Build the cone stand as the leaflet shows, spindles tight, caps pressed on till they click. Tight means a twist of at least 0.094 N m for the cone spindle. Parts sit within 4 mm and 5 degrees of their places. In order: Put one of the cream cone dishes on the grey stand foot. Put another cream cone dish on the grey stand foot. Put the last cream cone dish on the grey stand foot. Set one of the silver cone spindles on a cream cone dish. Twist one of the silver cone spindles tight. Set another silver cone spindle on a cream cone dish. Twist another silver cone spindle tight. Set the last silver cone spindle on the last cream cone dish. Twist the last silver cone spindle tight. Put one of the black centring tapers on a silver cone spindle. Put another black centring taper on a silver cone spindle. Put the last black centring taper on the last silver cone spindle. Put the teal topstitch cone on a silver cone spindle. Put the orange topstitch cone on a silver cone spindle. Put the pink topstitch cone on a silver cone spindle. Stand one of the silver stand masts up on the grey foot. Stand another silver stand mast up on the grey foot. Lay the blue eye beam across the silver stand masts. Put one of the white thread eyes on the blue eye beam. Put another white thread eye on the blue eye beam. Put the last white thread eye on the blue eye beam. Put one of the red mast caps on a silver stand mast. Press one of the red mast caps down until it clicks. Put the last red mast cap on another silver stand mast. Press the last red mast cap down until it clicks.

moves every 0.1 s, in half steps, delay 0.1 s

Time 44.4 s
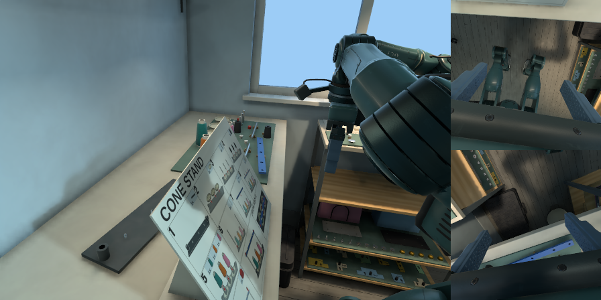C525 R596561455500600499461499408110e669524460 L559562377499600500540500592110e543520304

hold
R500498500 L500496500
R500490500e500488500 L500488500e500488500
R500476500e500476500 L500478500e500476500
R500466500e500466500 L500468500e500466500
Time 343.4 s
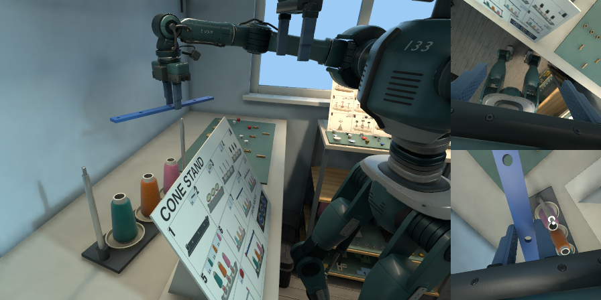C525 R462553440503600502577499436025e525505476 L534512395499600500486500599110e558470325

B501501510
B502501527
B504502545
B505502556
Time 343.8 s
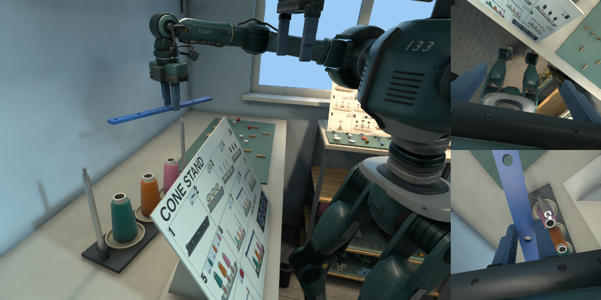C525 R461553434503600502579498439025e522505473 L534512392499600499482500598110e561470323

B505502561
B504502558
B504502548
B503501532
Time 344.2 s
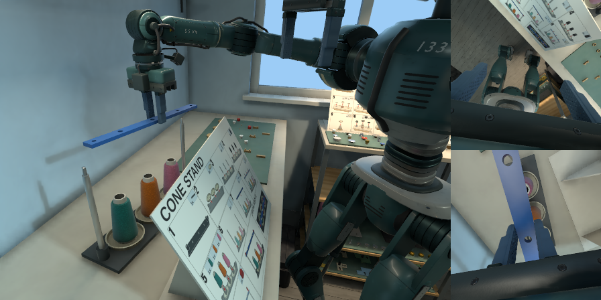C525 R457553408503600503588499452025e510505453 L535512377500600500468500595110e574470312

B501501514
hold
hold
hold
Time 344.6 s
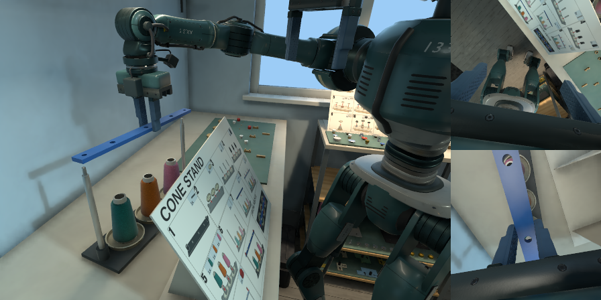C525 R456553395503600503591499459025e507505446 L537512370500600500460500592110e579470309

hold
E502500
E518498
E547494
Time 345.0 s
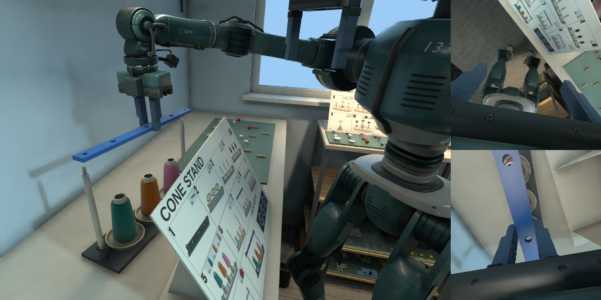C525 R456553395503600503591499459025e507505446 L537512370500600500460500592110e579470309

E581491
E605488
E612488
E599489
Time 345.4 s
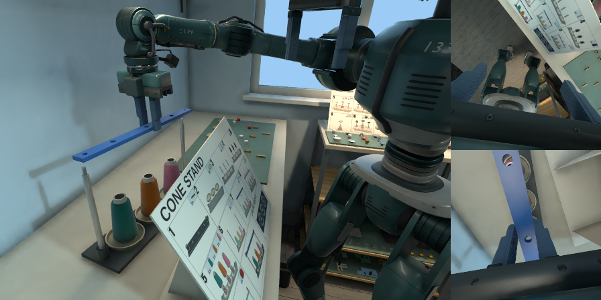C525 R456553395503600503591499459025e507505446 L537512370500600500460500592110e579470309

E568493
hold
hold
hold
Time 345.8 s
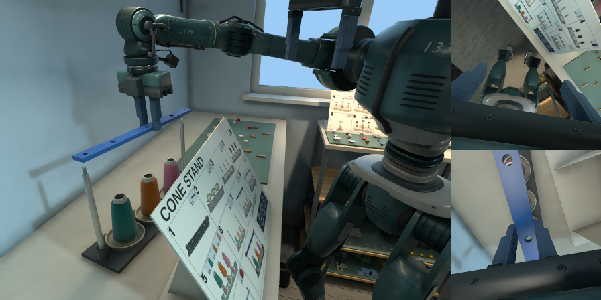C525 R456553395503600503591499459025e507505446 L537512370500600500460500592110e579470309

hold
hold
hold
R489506507
R480514511502500500500
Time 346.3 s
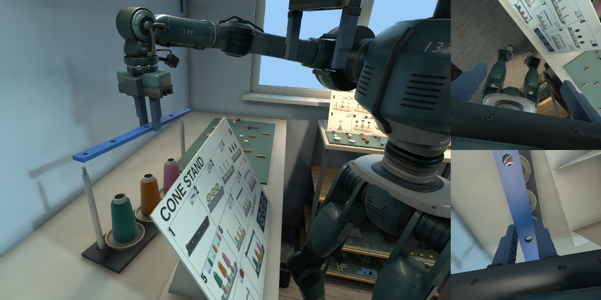C525 R456553395503600503591499459025e507505446 L537512370500600500460500592110e579470309

R484518508
R494516501
R500516500
R500516502
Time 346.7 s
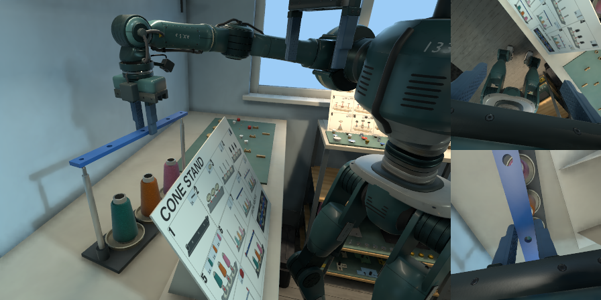C525 R453556396503600504591499459025e507507445 L537512370500600500460500592110e579470309

R500516502
R500516500
R501516498
R502514500
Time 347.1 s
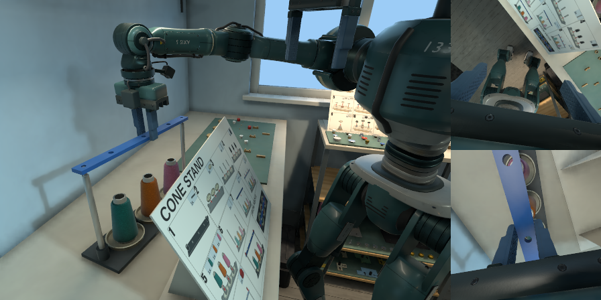C525 R453560397503600504591499459025e506509445 L537512370500600500460500592110e579470309

R500508500
hold
hold
hold
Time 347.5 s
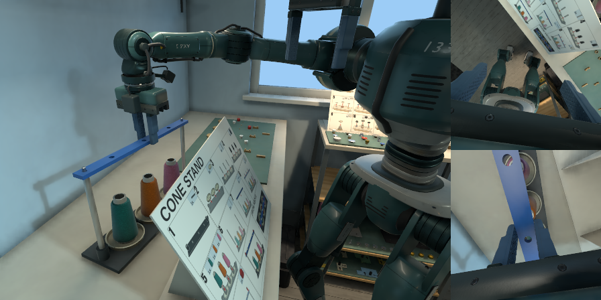C525 R453562396503600504591499459025e506510445 L537512370500600500460500592110e579470309

R502500500500500500512
hold
hold
hold
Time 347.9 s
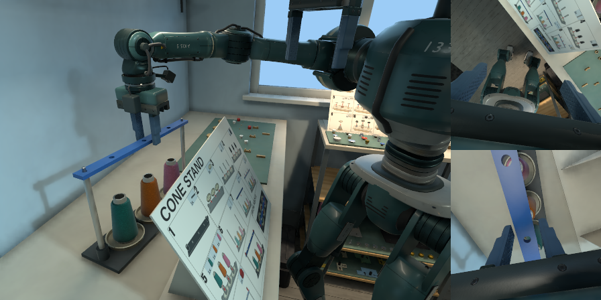C525 R453562396503600504591499459037e506510445 L537512370500600500460500592110e579470309

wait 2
R500476502
R501450506500500500496
R506428523502498500500
R514426548504494499500
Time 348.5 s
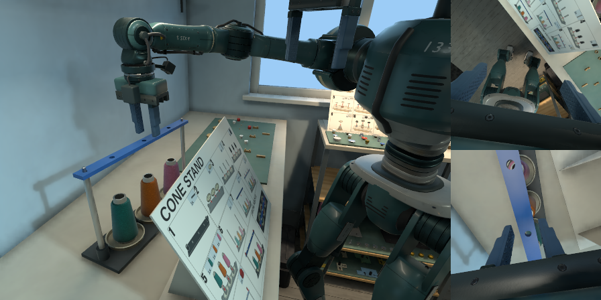C525 R454555397503600504591499459033e507507446 L537512370500600500460500592110e579470309

R524452576504492499500
R531486597506490499500
R533512605506490499500
R533522605505490497500
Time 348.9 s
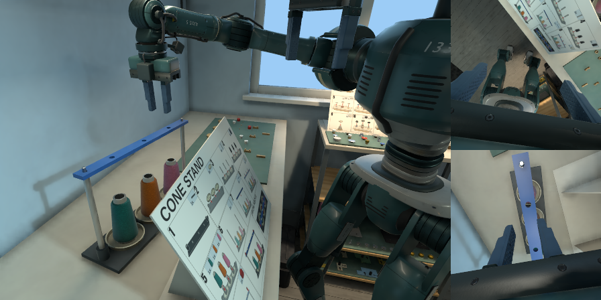C525 R459547415503600508594500465033e508502461 L537512370500600500460500592110e579470309

R533528605505490497500
R533530605507490496500
R533528605507490496500
R533526605507488496500
